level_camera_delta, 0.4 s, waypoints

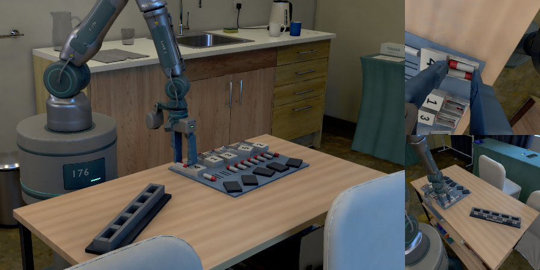R -63 661 1702, 3 100 -3, -75 4 65, 51. Base. Camera 697, 1 32 95, 100 -2 0

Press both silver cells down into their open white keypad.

R504484495499500499504 B500500500
